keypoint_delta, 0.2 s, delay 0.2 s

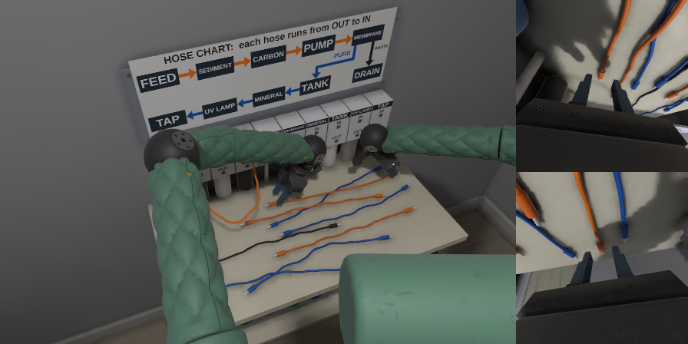R 433 1003 994, 45 87 20, -40 0 91, 37. L 40 1001 877, -48 87 -12, 24 0 -97, 37. Camera 1827, -2 71 70, 100 3 0

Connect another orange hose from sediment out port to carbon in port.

R513523506499498502509498490 L487524500499500506500500488
